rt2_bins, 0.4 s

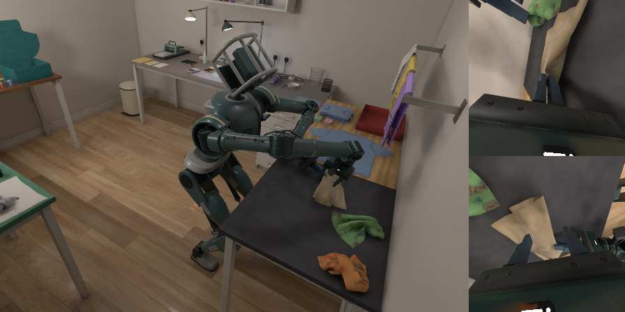R 503 9 867, -28 22 -94, -96 1 28, 62. L 468 114 810, 88 -22 -41, -43 -1 -91, 5. Base. Camera 576 -1011 1592, -39 73 -57, 86 50 6

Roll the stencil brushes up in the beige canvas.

0 130 119 126 128 112 129 112 140 128 130 128 176 128 244 128 128 128
